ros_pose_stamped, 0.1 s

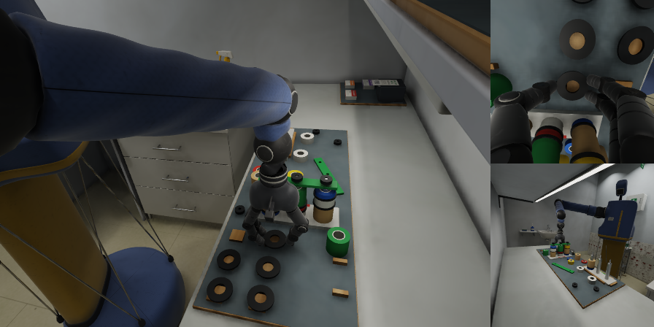R 667 -419 44, -1 0 -100, -91 41 1, 50, tips 0 -38 176, 15 34 178, -15 34 178. Camera 561 -896 600, 9 82 -56, 98 -16 -8
pose: {position: {x: 0.6668, y: -0.4187, z: 0.0443}, orientation: {x: 0.545, y: -0.839, z: 0.000, w: 0.005}}
gripper: {position: 0.0497}
thumb: {thumb_x: 0.0000, thumb_y: -0.0379, thumb_z: 0.1761}
index: {index_x: 0.0152, index_y: 0.0341, index_z: 0.1780}
middle: {middle_x: -0.0152, middle_y: 0.0344, middle_z: 0.1779}

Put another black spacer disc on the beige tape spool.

pose: {position: {x: 0.6669, y: -0.4188, z: 0.0881}, orientation: {x: 0.545, y: -0.839, z: -0.001, w: 0.006}}
gripper: {position: 0.0349}
thumb: {thumb_x: 0.0000, thumb_y: -0.0280, thumb_z: 0.1740}
index: {index_x: 0.0152, index_y: 0.0275, index_z: 0.1763}
middle: {middle_x: -0.0152, middle_y: 0.0279, middle_z: 0.1765}
